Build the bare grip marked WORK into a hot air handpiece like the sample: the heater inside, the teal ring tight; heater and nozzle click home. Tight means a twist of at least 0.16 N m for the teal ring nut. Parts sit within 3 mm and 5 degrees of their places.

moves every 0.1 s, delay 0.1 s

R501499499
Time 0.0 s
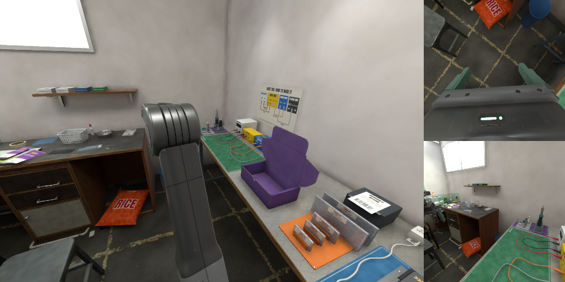C524 R431594432470592527549491587110e476527328 E502524

R501496499
R501490499e500491500
R501482499e500482500
R501476499e500478500
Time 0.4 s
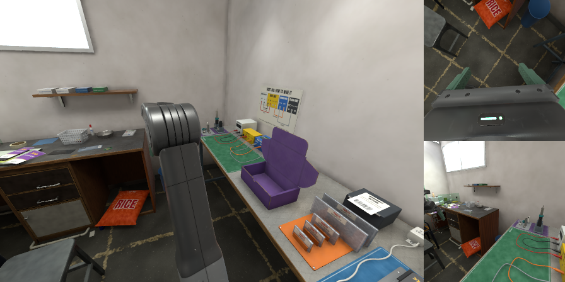C524 R431593432470592526549491587110e476529328 E502524

R501473499e500479499
R501475499e500479499
R501478499e500479500
R500479499e500479500
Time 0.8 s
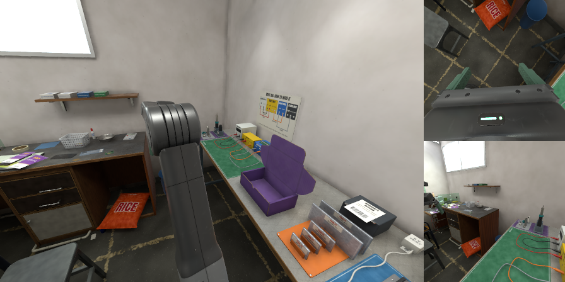C524 R431592432470592526549491587110e477528328 E502524

R500481499e500479500
R501487499e500482500
hold
hold
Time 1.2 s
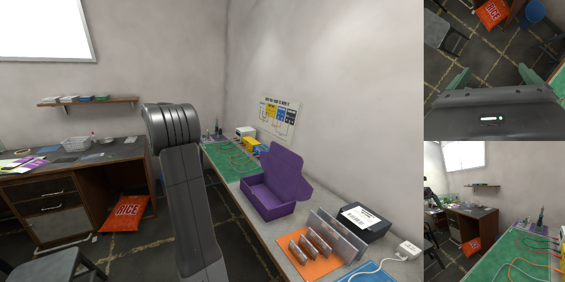C524 R431594432470592526549491587110e476528328 E502524

hold
hold
hold
B501500500
B504501501
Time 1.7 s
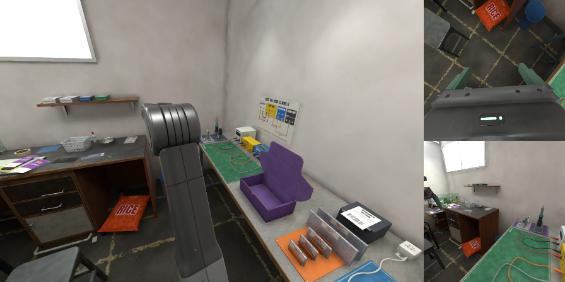C524 R431594432470592526549491587110e476527328 E502524

B509503501
B515505502
R500500500 B520507503
B526509504
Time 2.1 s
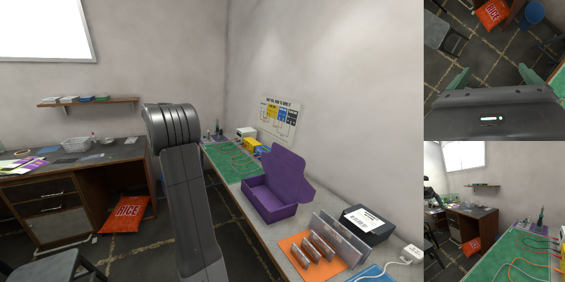C524 R431593432470592527549491587110e476527328 E502524

B531511504
B535512505
B540514506
B544515506
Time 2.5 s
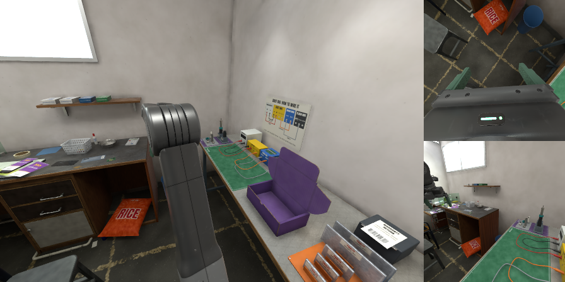C524 R431594432470592526549491587110e476527328 E502524

B548516507
B552518508
B556520508
B559520508
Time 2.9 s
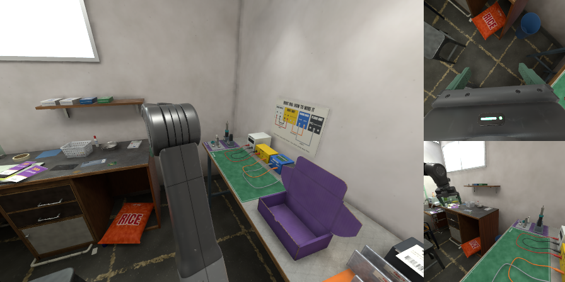C524 R431593432470592526549491587110e476527328 E502524

B562521509
B564522509
B566523509
B567523510
